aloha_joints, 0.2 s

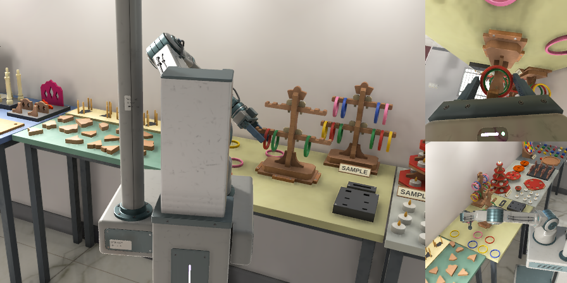R joints -30 67 -49 89 -7 63 99, 544 -173 116, -40 -73 -55, 92 -31 -25, 76. Torso joints 512. Base. Camera -1018 -86 692, 93 6 -36, 8 -100 4
[-0.520, 1.163, -0.858, 1.545, -0.129, 1.097, 1.733, 0.69, 0.512, 0.000, 0.000, 0.000]

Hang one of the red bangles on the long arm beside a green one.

[-0.520, 1.163, -0.858, 1.544, -0.129, 1.097, 1.733, 0.81, 0.512, 0.000, 0.000, 0.000]
